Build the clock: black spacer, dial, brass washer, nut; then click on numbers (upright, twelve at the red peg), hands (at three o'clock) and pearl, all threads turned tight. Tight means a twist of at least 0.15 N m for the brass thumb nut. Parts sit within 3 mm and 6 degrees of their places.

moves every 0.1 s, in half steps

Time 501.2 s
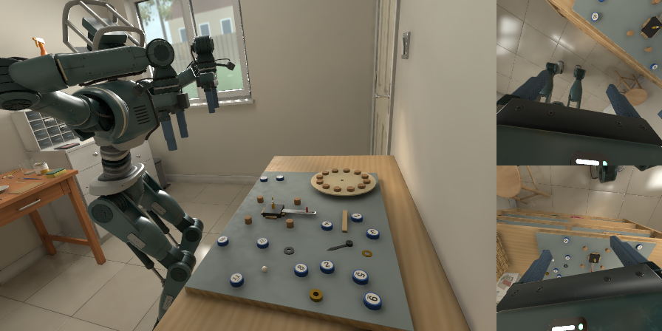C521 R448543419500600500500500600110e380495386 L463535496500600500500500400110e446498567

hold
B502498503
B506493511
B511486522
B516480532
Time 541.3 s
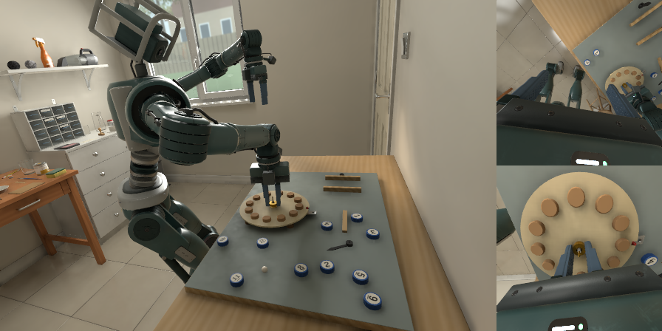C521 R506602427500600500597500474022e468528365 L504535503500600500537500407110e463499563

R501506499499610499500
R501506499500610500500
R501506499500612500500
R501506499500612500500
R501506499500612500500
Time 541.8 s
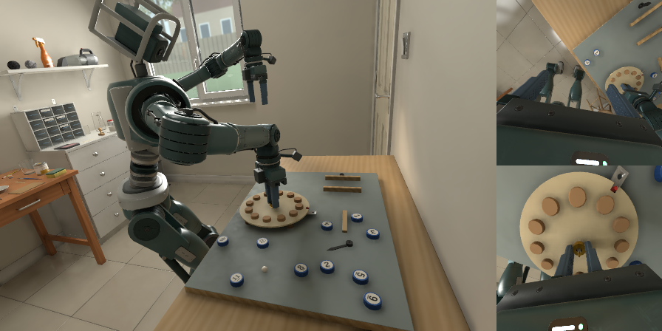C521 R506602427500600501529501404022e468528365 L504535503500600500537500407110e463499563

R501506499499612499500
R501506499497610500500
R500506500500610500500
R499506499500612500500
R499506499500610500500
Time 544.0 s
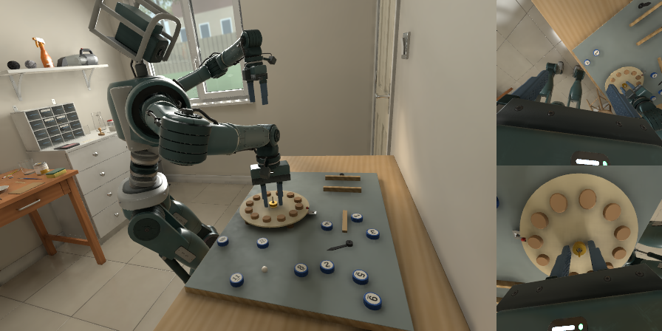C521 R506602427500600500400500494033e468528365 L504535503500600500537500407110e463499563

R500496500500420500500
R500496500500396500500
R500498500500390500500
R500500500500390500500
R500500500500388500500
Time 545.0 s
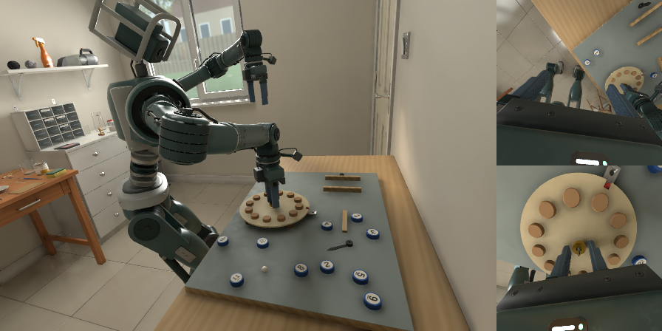C521 R506601427500600500539500408033e468528365 L504535503500600500537500407110e463499563

R500500500500388500500
R500500500500388500500
R500500500500388500500
R500500500500390500500
R500500500499390501500
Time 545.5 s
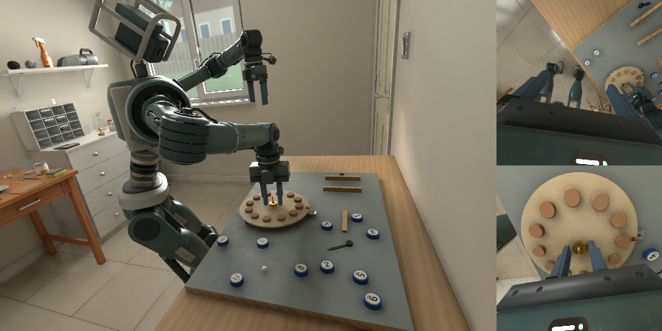C521 R506601427500600500599500487033e468528365 L504535503500600500537500407110e463499563

R500500500499390501500
R500500500501390501500
R500500500501388501500
R500500500500388500500
R500500500500388500500
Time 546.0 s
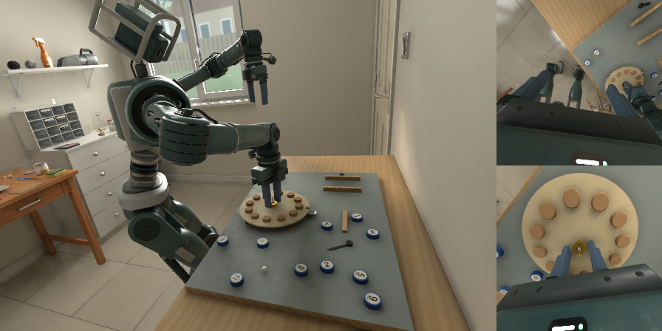C521 R506601427500600500562500578033e468528365 L504535503500600500537500407110e463499563

R500500500500390500500
R500502500500390500500
R500500500500388500500
R500500500501388501500
R500500500501390501500
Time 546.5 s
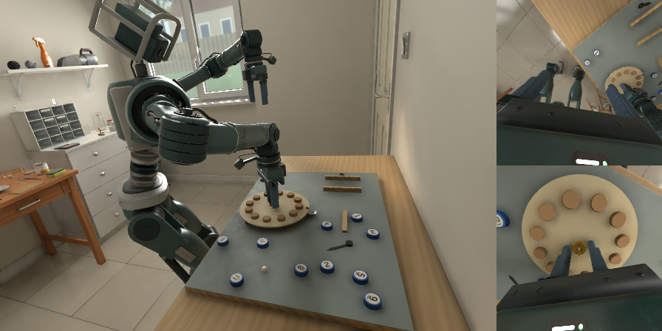C521 R506601427500600500465500594033e468528365 L504535503500600500537500407110e463499563

R500500500500414500500
R500500500500444500467
R500500500500470500500
hold
hold
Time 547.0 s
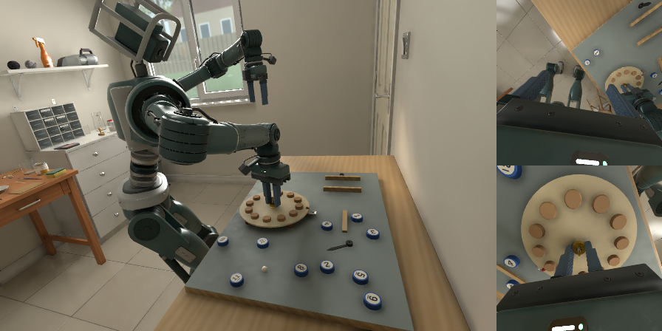C521 R506601427500600500426500567022e468528365 L504535503500600500537500407110e463499563

hold
hold
R500504500500544500500
R500506500499588499500
R500506500500604500500
R500506500500606500500
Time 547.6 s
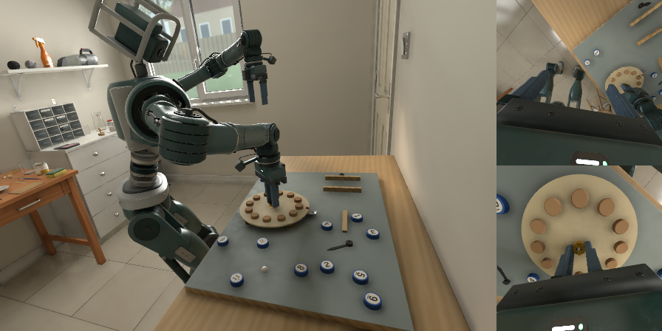C521 R506602427500600500468500595022e468528365 L504535503500600500537500407110e463499563

R500506500500608500500
R500506500500608500500
R500506500500606500500
R500506500500608500500
R501506499500608500500
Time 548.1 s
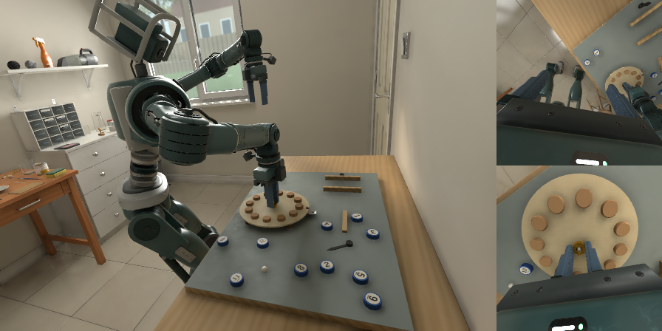C521 R506602427500600500561500579022e468528365 L504535503500600500537500407110e463499563

R501506499500606500500
R500506500500608500500
R500506500500608500500
R500506500499608501500
R500506500499608501500
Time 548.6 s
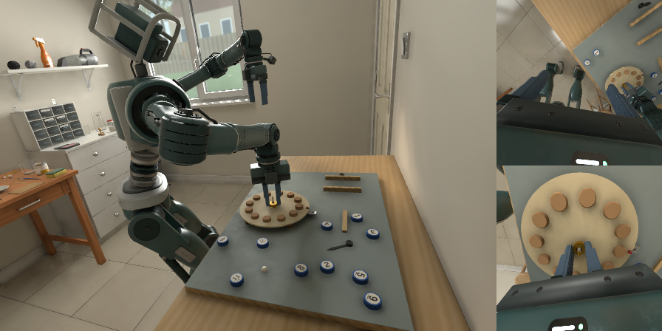C521 R506602427500600500600500494022e468528365 L504535503500600500537500407110e463499563

R500506500500608500500
R500506500500608500500
R500506500500606500500
R500506500500608500500
R500506500500608500500
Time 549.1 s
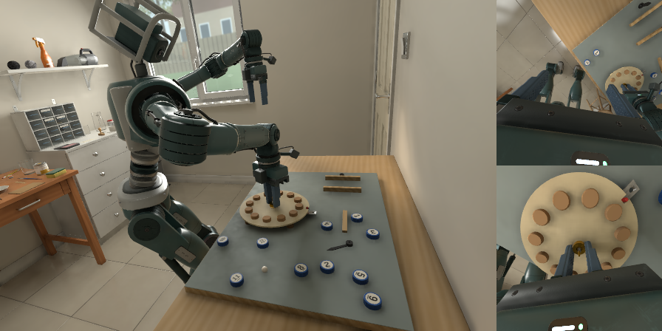C521 R506602427500600500550500413022e468528365 L504535503500600500537500407110e463499563

R500506500500606500500
R500506500500608500500
R500506500500608500500
R500506500500608500500
R500506500499608501500
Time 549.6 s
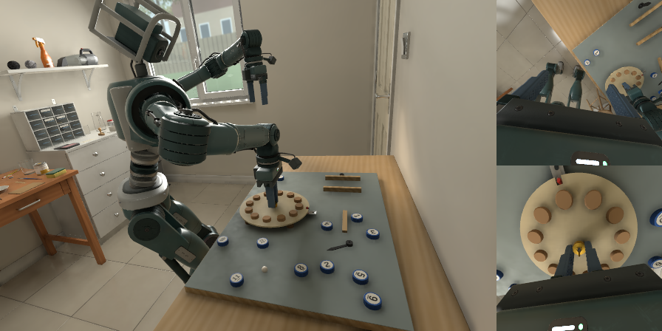C521 R506602427500600500455500411022e468528365 L504535503500600500537500407110e463499563

R500506500499606501500
R500506500500606500500
R500506500500608500500
R500506500500600500500
R500506500500566500500
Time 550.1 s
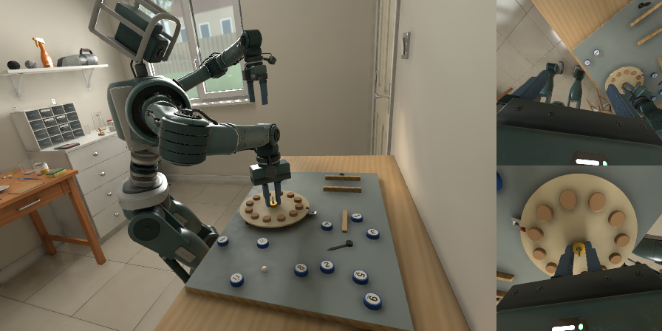C521 R506602427500600500401500485022e468528365 L504535503500600500537500407110e463499563

hold
hold
hold
R500500500
hold
hold
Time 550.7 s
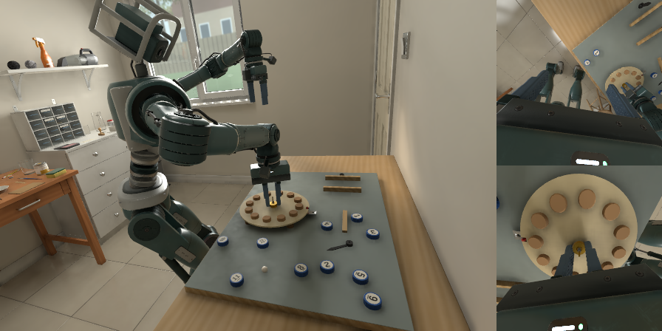C521 R506602427500600500400500496022e468528365 L504536503500600500537500407110e463499563

hold
R500500500500500500511
hold
hold
hold
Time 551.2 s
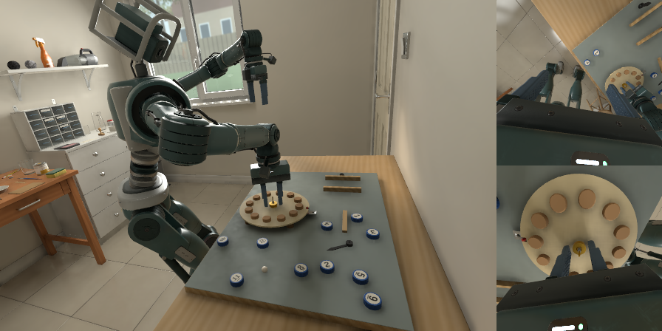C521 R506602427500600500400500496033e468528365 L504535503500600500537500407110e463499563

R500500500500484500500
R500500500500442500500
R500500500500404500500
R500500500500390500500
R500502500500388500500
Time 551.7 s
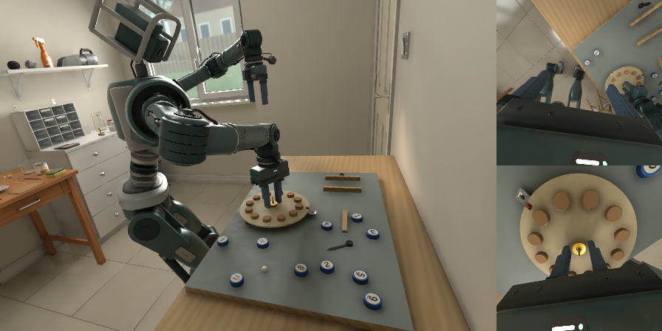C521 R506602427500600500426500432033e468528365 L504535503500600500537500407110e463499563

R500502500500388500500
R500500500500388500500
R500500500500388500500
R500500500500388500500
R500500500500388500500
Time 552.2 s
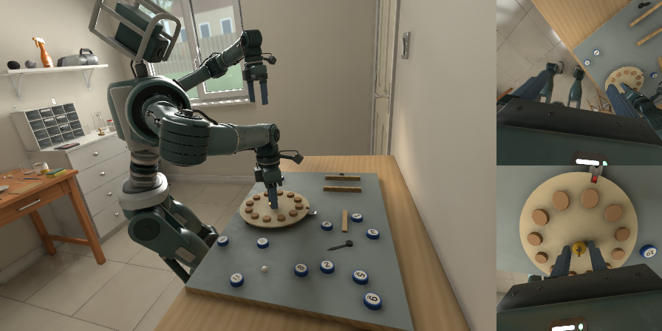C521 R506602427500600500520500402033e468528365 L504535503500600500537500407110e463499563

R500500500500388500500
R500500500500386500500
R500500500500388500500
R500500500501388501500
R500500500501388501500
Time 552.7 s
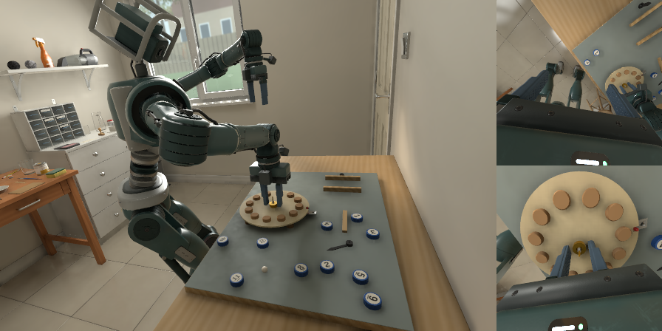C521 R506602427500600500595500468033e468528365 L504535503500600500537500407110e463499563

R500500500500388500500
R500500500500388500500
R500500500500388500500
R500500500500388500500
R500500500500388500500
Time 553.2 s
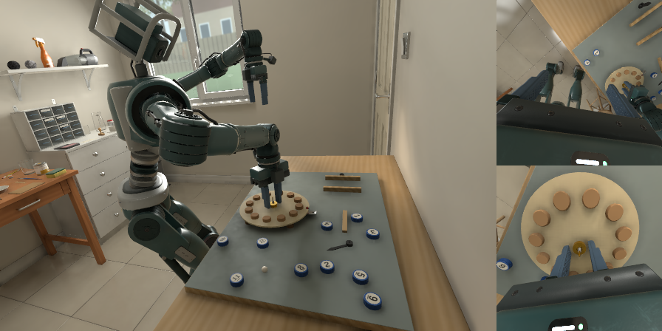C521 R506602427500600500575500566033e468528365 L504535503500600500537500407110e463499563

R500500500500388500500
R500500500500388500500
R500500500500400500500
R500500500501428501500
R500500500500458500467
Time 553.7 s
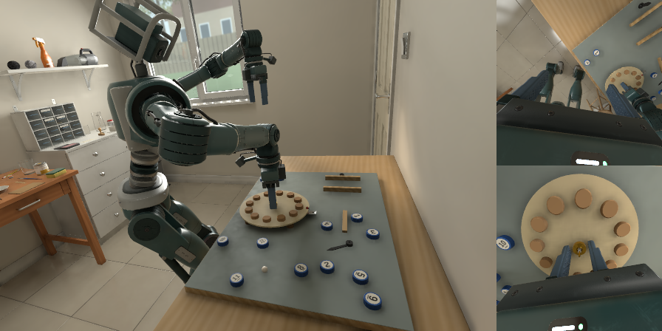C521 R506602427500600500501500600032e468528365 L504535503500600500537500407110e463499563

R501500499500482500500
R500500500
hold
hold
hold
R500502500500544500500
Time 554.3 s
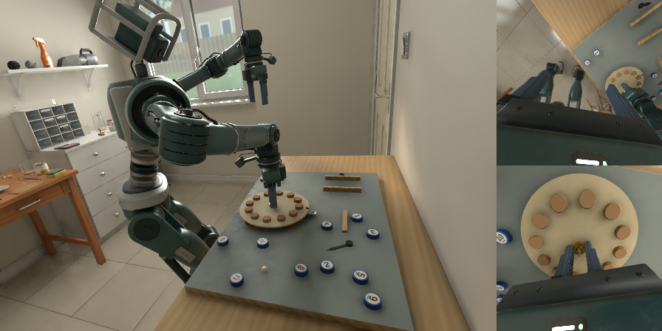C521 R506602427500600500500500600022e468528365 L504535503500600500537500407110e463499563

R500502500500586500500
R500502500500604500500
R500502500500606500500
R500502500500606500500
R500502500500606500500
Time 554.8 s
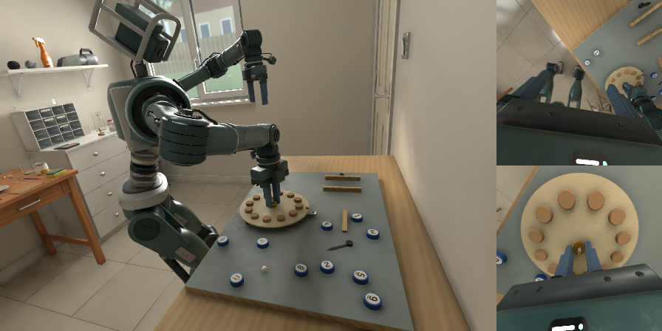C521 R506602427500600500582500558022e468528365 L504535503500600500537500407110e463499563

R500502500500606500500
R500502500500602500500
R500502500500578500500
R500502500500550500500
R500502500500538500500
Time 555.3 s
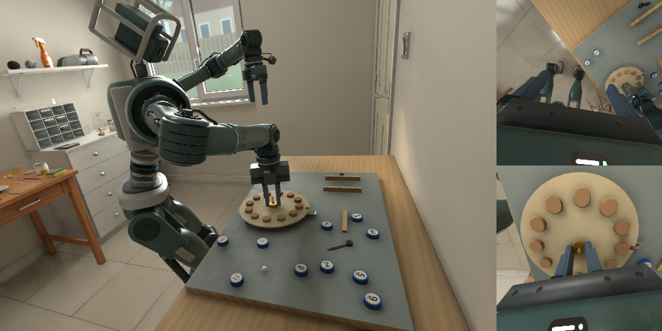C521 R506602427500600500600500490022e468528365 L504535503500600500537500407110e463499563

R500502500500536500500
R500502500500534500500
R500502500500538500500
R500502500500564500500
R500502500500590500500
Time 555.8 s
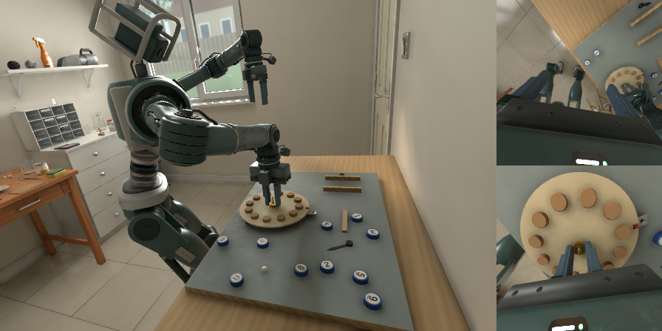C521 R506602427500600500584500446022e468528365 L504535503500600500537500407110e463499563

R500502500500602500500
R500502500500604500500
R500502500500606500500
R500502500500606500500
R500502500499606501500
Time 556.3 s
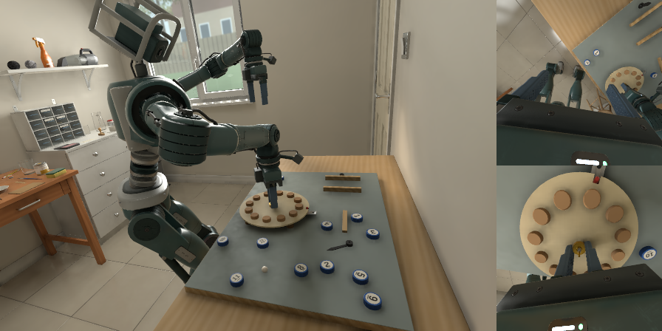C521 R506602427500600500503500400022e468528365 L504535503500600500537500407110e463499563

R500502500499606501500
R500502500500606500500
R500502500499606499500
R500502500499606501500
R500502500500606500500
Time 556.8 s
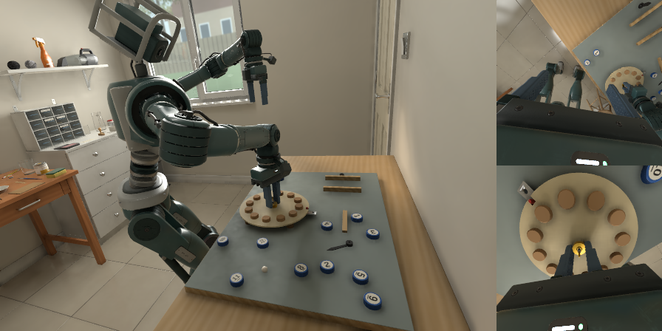C521 R506602427500600500418500442022e468529365 L504535503500600500537500407110e463499563

R500502500500606500500
R500502500500600500500
R500502500500564500500
hold
hold
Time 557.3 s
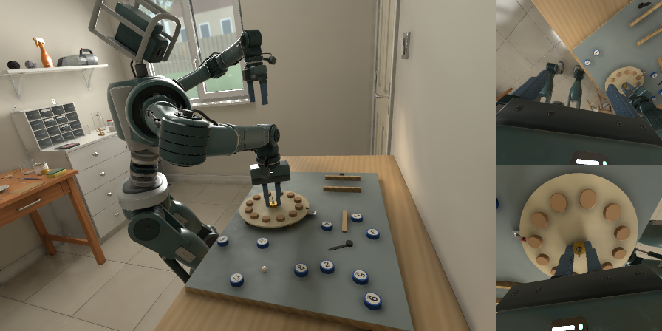C521 R506602427500600500400500496022e468529365 L504535503500600500537500407110e463499563

hold
R500502500499500501511
hold
hold
hold
